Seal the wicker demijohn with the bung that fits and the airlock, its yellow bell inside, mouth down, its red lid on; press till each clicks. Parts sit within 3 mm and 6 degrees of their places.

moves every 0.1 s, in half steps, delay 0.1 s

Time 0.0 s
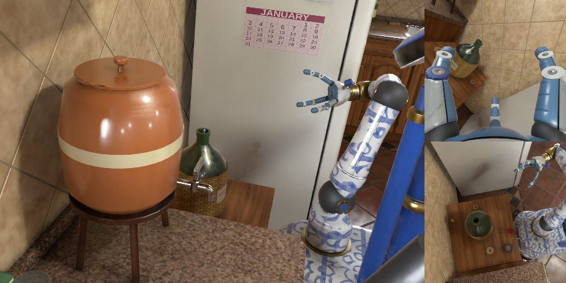C528 R595636602402508485483476596142t500418647i571541647m429541647e635606537

hold
R500496500
R500484500e500484500
R500470500e500468500
R500458500e500458500
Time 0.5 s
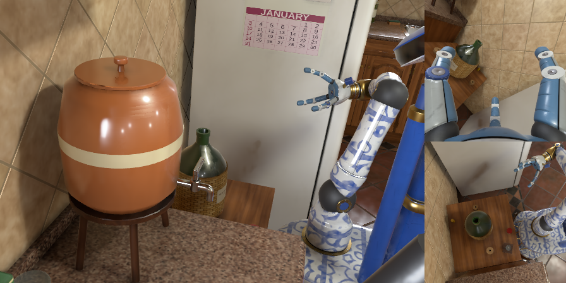C528 R595633602402509485483476596142t500418647i571541647m429541647e635605537

R500448500e496456500
R500448500e496456500
R500456500e500458500
R500456500e502458499
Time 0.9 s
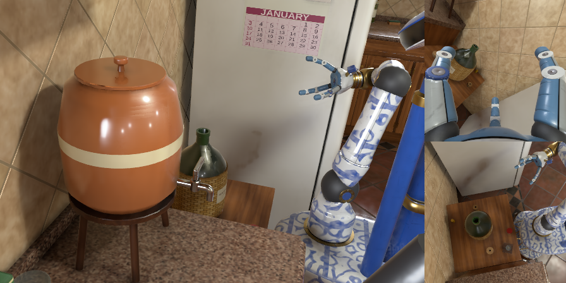C528 R595623603402509485483476596142t500418647i571541647m429541647e634596537

R500458500e502458499
R500458500e500458500
R500458500e500458500
R498458501e500458500
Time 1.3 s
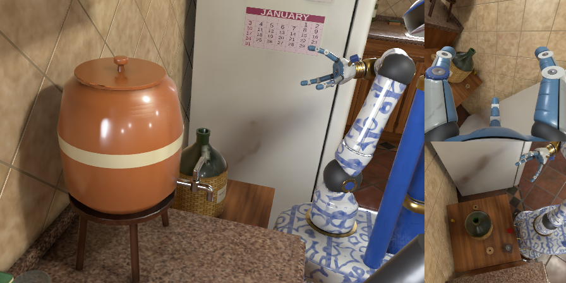C528 R595614603402509485483476596142t500418647i571541647m429541647e634587537

R498462501e502458499
R500468500e504460500
R502480499e505470502
R500492500e503486501
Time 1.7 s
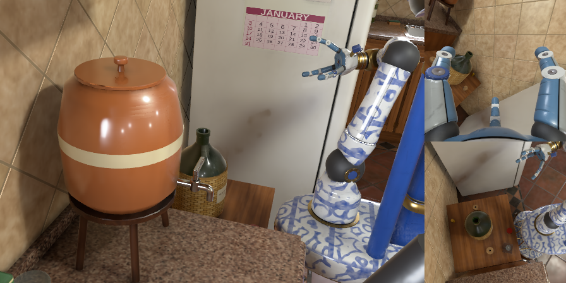C528 R595606603402508485483476595142t500418647i571541647m429541647e635578537

hold
hold
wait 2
R497500499
R491508500502498495500
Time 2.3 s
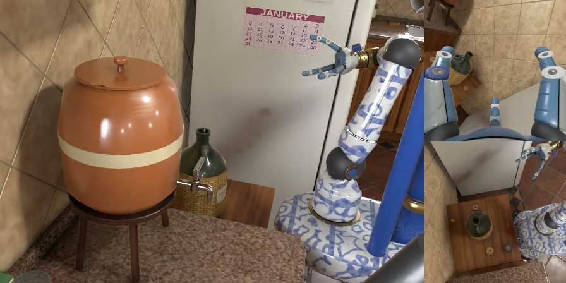C528 R595606603402508485483476596142t500418647i571541647m429541647e635576537

R476522500506492489500
R455536498511484482500
R438552495516478473500
R428568491525472464500
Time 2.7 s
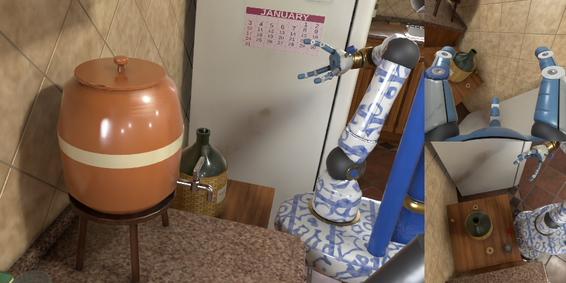C528 R589611602404517479475473593142t500418647i571541647m429541647e635576539

R423580489535466460500e466496522
R419586486543458459500e458496524
R418588485553448456500e455496521
R419586486562442458500e452496515
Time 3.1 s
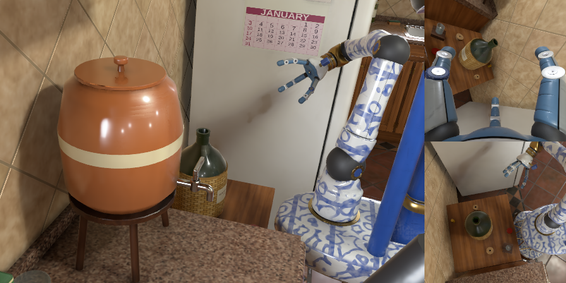C528 R574628600420548464444464575142t500418647i571541647m429541647e629576544

R422578492568436462500e448494511
R420566497574428469500e445494505
R414550504577424476500e446494498
R408532505578422482500e449496490
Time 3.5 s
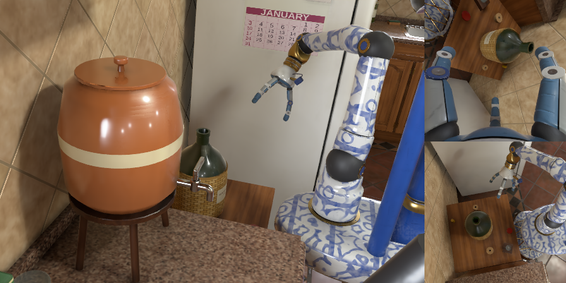C528 R558647598457583466410461518142t500418647i571541647m429541647e620575549

R402514501574424488500e453494484
R395500497569426493500e457494482
R397488492563432498500e465496481
R405480484552440503500e473496479
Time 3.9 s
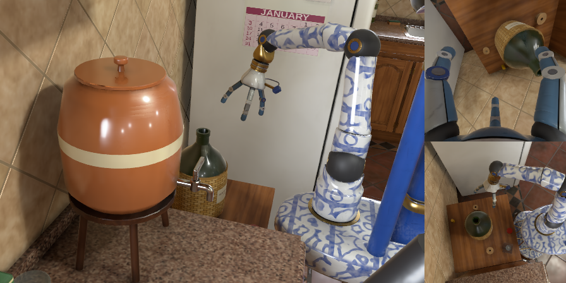C528 R538652600478597496417479448142t500418647i571541647m429541647e610575548

R420478479541450503500e477496480
R438482480532462503500
R458488486521474503500
R479492492510488502500
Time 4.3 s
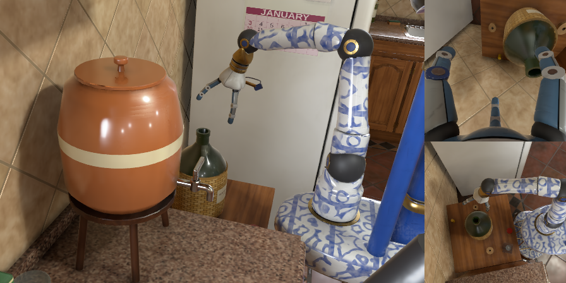C528 R520648597475595518444500417142t500418647i571541647m429541647e605574545

hold
hold
hold
B500498500
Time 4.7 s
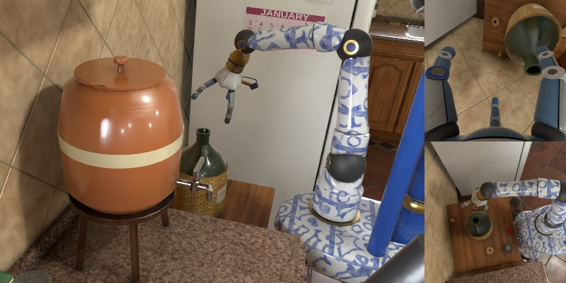C528 R517647596473594520448504414142t500418647i571541647m429541647e604574545

B499493501
B498485503
B496476505
B495468507
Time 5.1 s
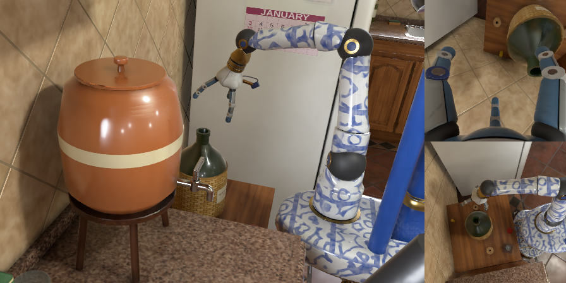C528 R519647600473594520449504414142t500418647i571541647m429541647e606574547

B495462508
B494457508
B493453509
B493450510
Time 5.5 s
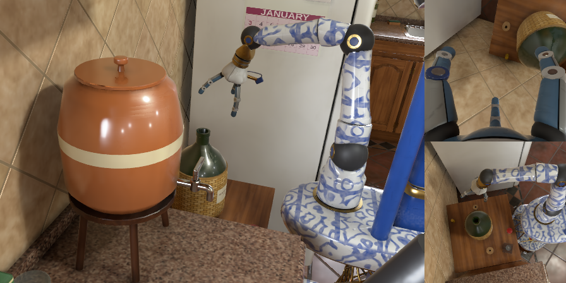C528 R524647613472594520451504413142t500418647i571541647m429541647e611574561

B493449510
B493450510
B493451510
R500500500 B494454509
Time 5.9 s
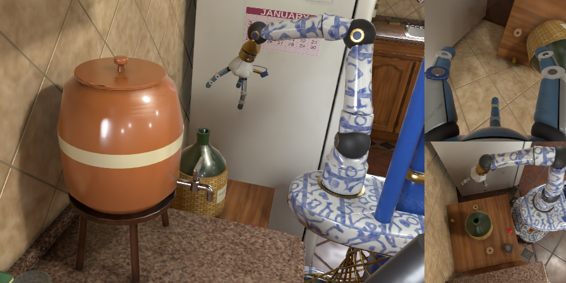C528 R530647630472594519453503412142t500418647i571541647m429541647e619574581

B494458508
B495464507
B496472506
B497479505
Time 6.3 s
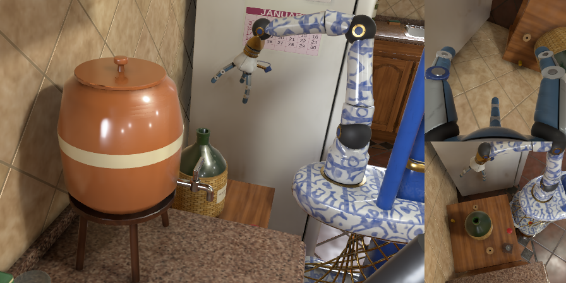C528 R534647643471594518455503411142t500418647i571541647m429541647e625574597

B498487503
hold
hold
hold
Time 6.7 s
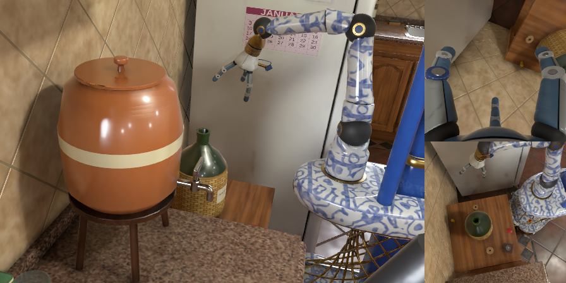C528 R535647647471594518456503410142t500418647i571541647m429541647e627574603

hold
hold
hold
R495506489t500504500i497498500m503498500
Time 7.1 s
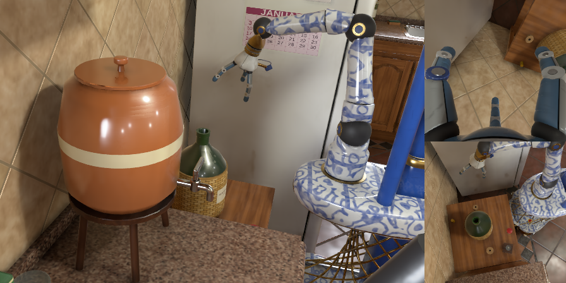C528 R535647647471594518456503410142t500418647i571541647m429541647e627574603

R487516475498500501500t500509500i492495500m508495500
R478530457496498502500t500512500i490494500m510494500
R471542447496496502500t500510500i490495500m509495500
R466554436495496504500t500508500i491495500m509495500
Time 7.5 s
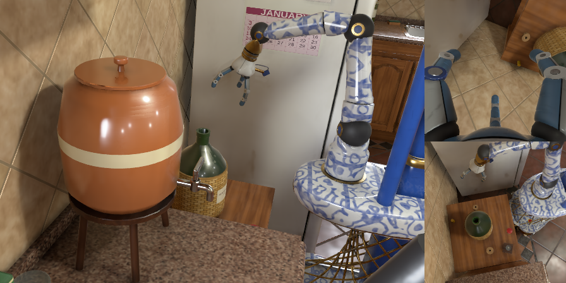C528 R531651640470594516457502410127t500429647i562536647m438535647e625575603

R465562433495498504500t500506500i490495500m509495500
R466568436495498502500t500505500i491494500m509495500
R469574442496496502500t500506500i491494500m509495500
R473582451496496502500t500507500i491494500m509495500
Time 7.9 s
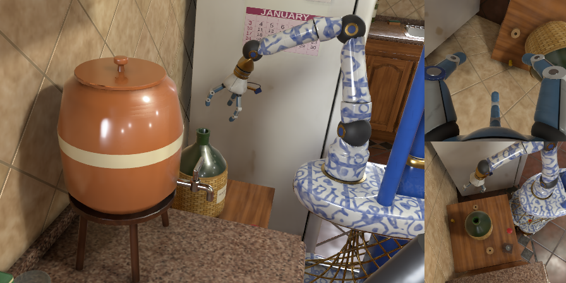C528 R524665626468594513459498409105t500437647i551529647m448530647e620576607

R477586455496498500500t500508500i490495500m510495500
R482590464493498494500t500508500i490495500m510494500
R483594473491498491500t500508500i490494500m510494500
R486596478489498485500t500508500i496497500m509495500
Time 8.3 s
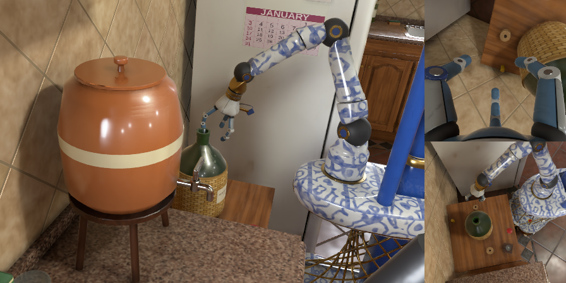C528 R519684617471595508461496408082t500446647i540523647m460524647e609581614

R486594480487498482500t500508500i495497500m505497500e428562550
R487590482488498479500t500510500m503498500
R489582485488498479500t500503500i494497499m505497499
R493560490491498484500t500513497i481489494m518489494
